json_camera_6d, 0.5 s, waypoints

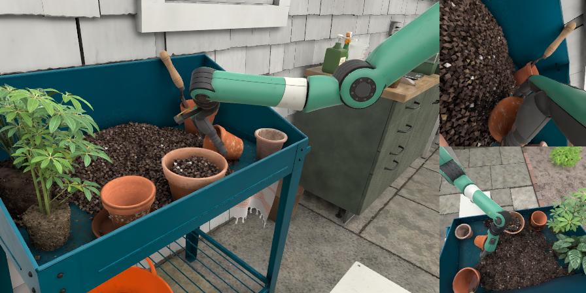R -20 -19 1079, 37 75 55, -41 -40 82, 118, tips 21 -14 152, 29 124 155, 5 126 154. Camera 1300, 9 -89 -44
{"arm": {"position": [-0.020, -0.019, 1.079], "rotation": [-0.831, 0.532, -0.161, -0.414, -0.399, 0.818], "gripper": 0.118, "thumb": [0.021, -0.014, 0.152], "index": [0.029, 0.124, 0.155], "middle": [0.005, 0.126, 0.154]}}

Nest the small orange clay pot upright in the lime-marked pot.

{"arm": {"position": [-0.021, -0.019, 1.079], "rotation": [-0.832, 0.531, -0.159, -0.412, -0.399, 0.819], "gripper": 0.115, "thumb": [0.021, -0.016, 0.151], "index": [0.030, 0.128, 0.154], "middle": [0.006, 0.116, 0.154]}}
